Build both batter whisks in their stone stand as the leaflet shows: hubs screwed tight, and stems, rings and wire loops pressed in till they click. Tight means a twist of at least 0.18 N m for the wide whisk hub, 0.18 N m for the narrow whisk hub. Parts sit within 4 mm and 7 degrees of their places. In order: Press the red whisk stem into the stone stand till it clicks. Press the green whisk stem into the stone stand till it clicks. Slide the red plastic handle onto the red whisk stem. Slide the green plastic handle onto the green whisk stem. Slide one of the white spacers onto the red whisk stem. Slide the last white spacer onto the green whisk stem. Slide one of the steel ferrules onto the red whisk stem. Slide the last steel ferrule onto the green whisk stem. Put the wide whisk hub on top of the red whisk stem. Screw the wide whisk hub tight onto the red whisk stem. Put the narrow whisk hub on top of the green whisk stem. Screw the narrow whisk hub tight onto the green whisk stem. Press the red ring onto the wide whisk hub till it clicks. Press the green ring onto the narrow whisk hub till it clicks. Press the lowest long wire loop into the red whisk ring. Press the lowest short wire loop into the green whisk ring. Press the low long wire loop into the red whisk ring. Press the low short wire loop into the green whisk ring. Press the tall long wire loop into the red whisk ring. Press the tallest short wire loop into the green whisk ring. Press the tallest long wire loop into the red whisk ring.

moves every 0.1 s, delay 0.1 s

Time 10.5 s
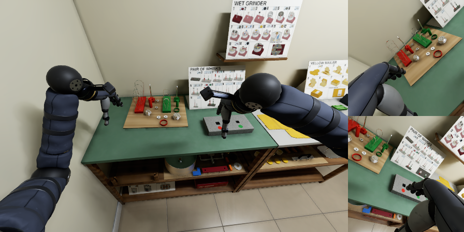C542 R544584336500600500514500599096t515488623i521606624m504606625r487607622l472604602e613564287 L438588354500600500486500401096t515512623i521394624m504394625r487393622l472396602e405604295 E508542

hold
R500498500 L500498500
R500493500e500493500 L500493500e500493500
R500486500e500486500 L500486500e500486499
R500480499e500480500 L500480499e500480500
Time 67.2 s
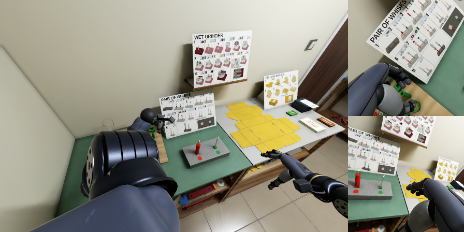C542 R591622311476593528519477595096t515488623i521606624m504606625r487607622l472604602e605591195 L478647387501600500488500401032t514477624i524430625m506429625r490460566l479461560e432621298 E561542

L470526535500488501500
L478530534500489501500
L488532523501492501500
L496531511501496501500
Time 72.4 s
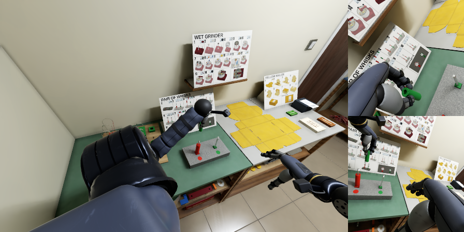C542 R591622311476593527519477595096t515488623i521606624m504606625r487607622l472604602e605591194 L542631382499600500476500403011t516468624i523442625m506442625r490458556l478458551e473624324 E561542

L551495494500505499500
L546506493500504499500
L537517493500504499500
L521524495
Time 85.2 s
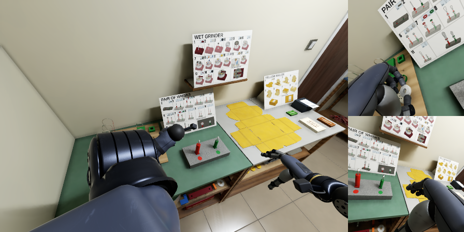C542 R591622311476593528519477595096t515488623i521606624m504606625r487607622l472604602e605590195 L497653368500600500540500408010t517471606i518436608m506456564r490458557l478459552e442627299 E561542

L544479499500519500500e516497529
L546480499500518500500e521498528
L548482499499517499500
L549486499499517499500
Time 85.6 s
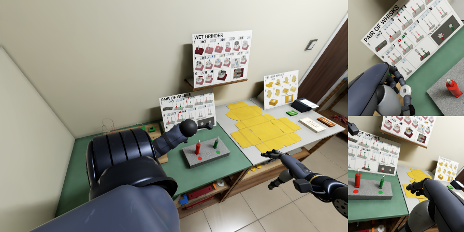C542 R591622311476593528519477595096t515488623i521606624m504606625r487607622l472604602e605591194 L517644368500600500513501401010t517471606i518436608m506456564r490458557l478459552e450626311 E561542

L547498499500515500500
L540510499500512499500
L523520499500508499500
L507523499
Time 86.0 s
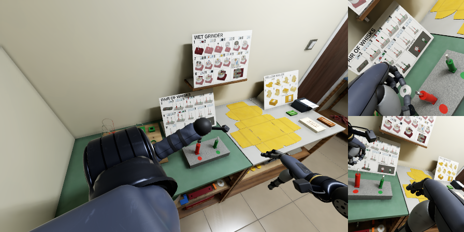C542 R590622311476593527519477595096t515488623i521606624m504606625r487607622l472604602e605591194 L535645367500600500492500400010t517471606i518436608m506456564r490458557l478459552e461626318 E561542

L500515499
L499505499
L499501500
hold
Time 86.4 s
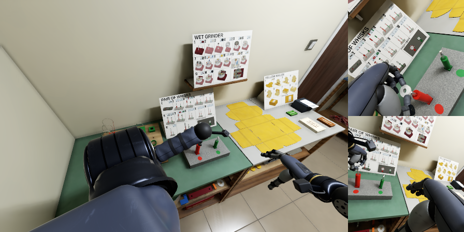C542 R591622311476593528519477595096t515488623i521606624m504606625r487607622l472604602e605591194 L536650367500600500491500400010t517471606i518436608m506456564r490458557l478459552e461627316 E561542

hold
L500501500
L501502501
L501503500
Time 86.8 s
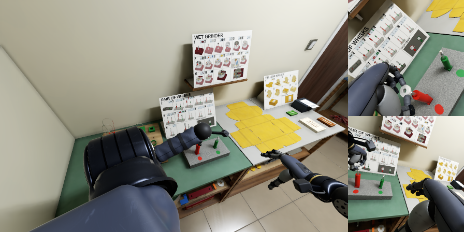C542 R591622311476593528519477595096t515488623i521606624m504606625r487607622l472604602e605591194 L536650367500600500491500400010t517471606i518436608m506456564r490458557l478459552e461627316 E561542

L500503500
L500505500
L500506500
L500508500
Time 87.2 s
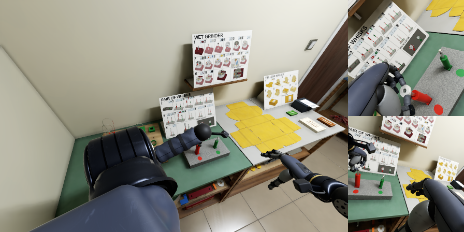C542 R591622311476593528519477595096t515488623i521606624m504606625r487607622l472604602e605591194 L536652367500600500491500400010t517471606i518436608m506456564r490458557l478459552e461627316 E561542

L500511500e496500499
L500514499
L500515499
L500513500
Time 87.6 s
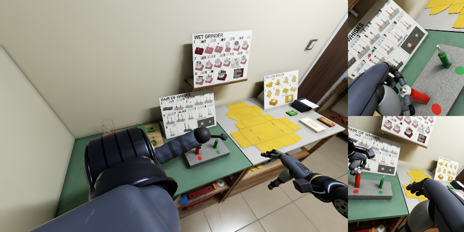C542 R591622311476593528519477595096t515488623i521606624m504606625r487607622l472604602e605591194 L536657367500600500491500400010t517471606i518436607m506456564r490458557l478459552e460627315 E561542

L500510500
L500506500t501498500
L500502500t501499500i501503499m500500501r500500501l500501501
Lm500500502
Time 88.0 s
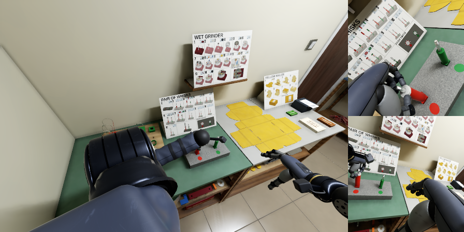C542 R591622311476593528519477595096t515488623i521606624m504606625r487607622l472604602e605591195 L536661367500600500491500400010t518471607i518436607m506456564r490458557l478459552e459628314 E561542

Lt500498499r500500502l501501502
Li500502499r500500501l501500501
Lt500499500i500501500m500500499r500500499l500499500
Lt500501500i500499500
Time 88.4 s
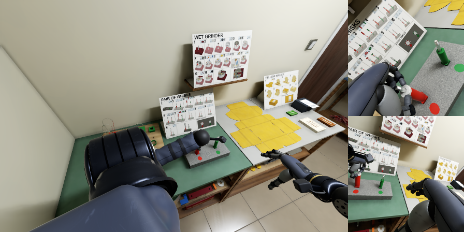C542 R591622311476593528519477595096t515488623i521606624m504606625r487607622l472604602e605591195 L536661367500600500491500400010t518471607i518436608m506456566r490458559l479459553e459628313 E561542

Lt500503500i500498500r500500499l500500499
Lt500504501i500497500
Lt499505501i499496500
Lt499505500i499494500m500500502r500500502l501501502
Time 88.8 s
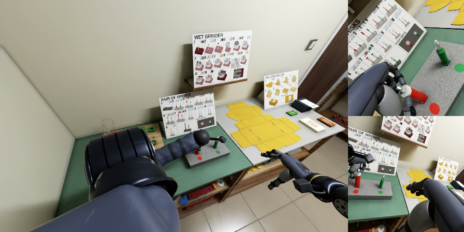C542 R591622311476593528519477595096t515488623i521606624m504606625r487607622l472604602e605591194 L536661367500600500491500400015t518475607i518433608m506456565r490458558l478459552e459628313 E561542

Lm500500503r500500504l500501504
Lt499502499m500500509r500501504l500501503
Lm500500509r500500503
Lm500499508r500500502l501500502
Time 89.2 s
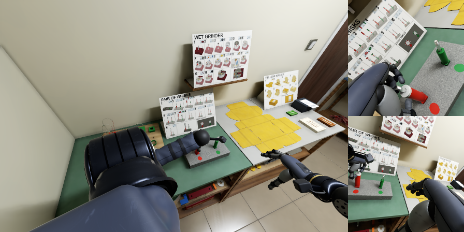C542 R591622311476593528519477595096t515488623i521606624m504606625r487607622l472604602e605591195 L536661367500600500491500400022t517479607i517428608m506457571r490459562l478460556e459628314 E561542

Lm500499506r500500502
L500497500m500500502r500500502
L500486500m500501499l500500502
L497474499m500501497r500501501
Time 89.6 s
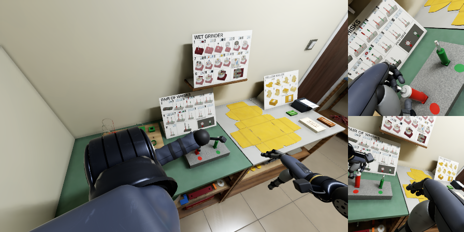C542 R591622311476593528519477595096t515488623i521606624m504606625r487607622l472604602e605591194 L536660367500600500491500400022t516479607i517428608m506456577r490458564l479460558e459628314 E561542

L480476496500503500500r500501501
L461485492500505500500r500501501
L451495486500506500500r500501501e444484486
L449502481500507500500
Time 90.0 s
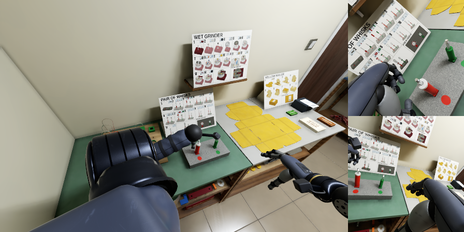C542 R590622311476593527519477595096t515488623i521606624m504606625r487607622l472604602e605591194 L525651365500600500486500401022t516479607i517428608m506457575r490460565l478460559e451625313 E561542

L450506478500508500500
L451508477500509500500
L451510479500509500500
L449511483500509500500
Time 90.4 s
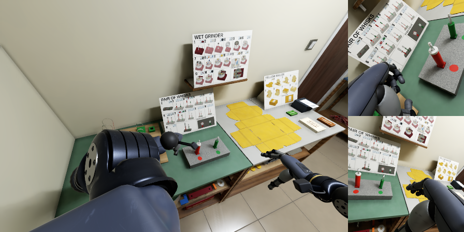C542 R591622311476593528519477595096t515488623i521606624m504606625r487607622l472604602e605591194 L503654355501600500473500404022t516479607i517428608m506457575r490460566l478460559e425615300 E561542

L447511490500510500500
L447511498500510501500e468458469
L448512507499510501500e480470472
L449512513500510500500e486475480
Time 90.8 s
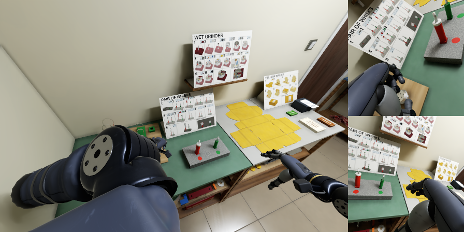C542 R591622311476593528519477595096t515488623i521606624m504606625r487607622l472604602e605591195 L480659352500600500459500409022t516479607i517428608m506457575r490460566l478460559e407597285 E561542

L450512518500509499500e488477491
L450514520500509500500e494487496
L452516520500509500500e498496498
L453519518500508500500e500500501
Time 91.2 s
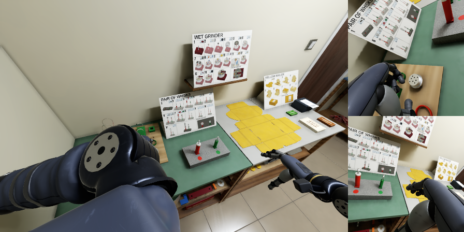C542 R591622311476593528519477595096t515488623i521606624m504606625r487607622l472604602e605590195 L458665360500600499447500415022t516479607i517428608m506457575r490460566l478460559e402587280 E561542

L455524513501507500500e505510500
L460530508501507500500e512525494
L475533503501505500500e519536492
L490530500500503500500e522536493
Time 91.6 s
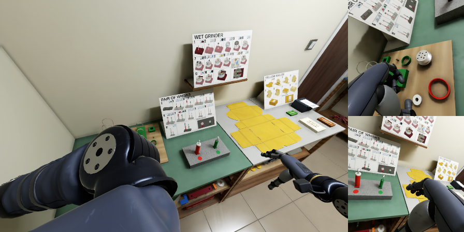C542 R591622311476593528519477595096t515488623i521606624m504606625r487607622l472604602e605590194 L440676366501600500438500421022t516479607i517428608m506457575r490460566l478460559e404592279 E561542

L498518499500502501500e515522496
L500506499
hold
L500500500
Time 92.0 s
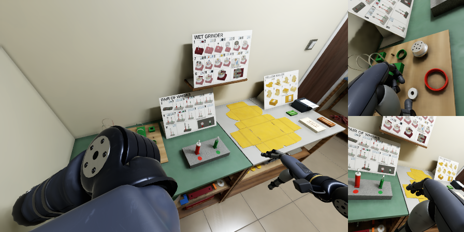C542 R591622311476593528519477595096t515488623i521606624m504606625r487607622l472604602e605590194 L438683365500600500437500423022t516479607i517428608m506457575r490460566l478460559e410602277 E561542

L500502500
L501510500
L502519500
L501520499
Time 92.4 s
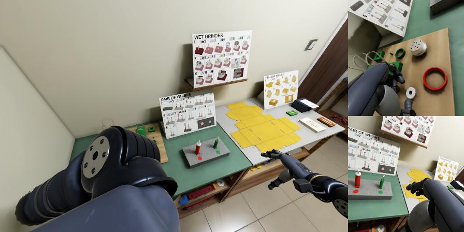C542 R591622311476593528519477595096t515488623i521606624m504606625r487607622l472604602e605591195 L438686366500600500437500423022t516479607i517428608m506457575r490460566l478460559e411603278 E561542

L501515499
L500508500
hold
hold
